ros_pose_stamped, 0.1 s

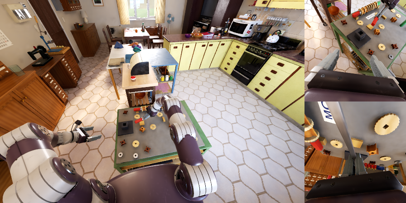R 591 -62 105, 0 60 -80, -91 -32 -25, 9. L 454 316 208, 47 -54 -70, -76 -65 0, 94. Base. Camera 24 -15 878, 69 -14 -71, -19 -98 0
right_pose: {position: {x: 0.5905, y: -0.0619, z: 0.1054}, orientation: {x: -0.795, y: 0.516, z: 0.172, w: 0.268}}
right_gripper: {position: 0.0094}
left_pose: {position: {x: 0.4539, y: 0.3158, z: 0.2076}, orientation: {x: 0.836, y: -0.388, z: 0.354, w: 0.161}}
left_gripper: {position: 0.0940}
base: {forward: 0.0000, left: 0.0000, turn_left: 0.000}

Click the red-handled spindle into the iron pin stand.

right_pose: {position: {x: 0.5881, y: -0.0394, z: 0.1316}, orientation: {x: -0.859, y: 0.386, z: 0.134, w: 0.307}}
right_gripper: {position: 0.0000}
left_pose: {position: {x: 0.4539, y: 0.3158, z: 0.2075}, orientation: {x: 0.836, y: -0.388, z: 0.354, w: 0.161}}
base: {forward: 0.0001, left: -0.0001, turn_left: 0.000}
